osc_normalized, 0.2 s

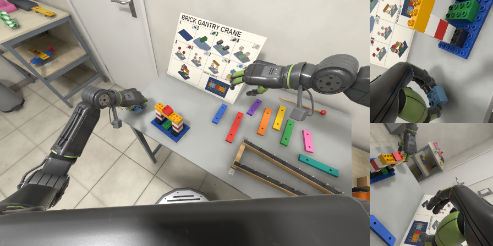R 444 -217 1009, 45 9 -89, 39 88 28, 44, tips 15 17 124, 23 76 125, 6 76 125, -10 40 66, -21 39 60. L 528 197 833, 36 18 -92, -44 90 0, 26, tips 15 -26 124, 24 -67 126, 6 -67 125, -10 -40 60, -21 -39 54. Base. Head -3 57. Camera 92 -4 1360, 54 -3 -84, -5 -100 0

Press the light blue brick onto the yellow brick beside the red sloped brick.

[-0.002, 0.002, 0.001, 0.000, 0.000, 0.000, 0.08, 0.000, 0.000, 0.000, 0.000, 0.000, 0.000, 0.000, 0.000, 0.000, 0.000, 0.000, 0.000, 0.000, 0.000, 0.000, -0.030, -0.060, 0.205, 0.000, 0.001, 0.055, 0.77, 0.000, 0.032, 0.019, 0.000, -0.018, 0.013, -0.001, -0.018, 0.013, 0.000, -0.005, -0.011, -0.002, -0.006, -0.008, 0.000, 0.000, 0.000, 0.000, 0.000]
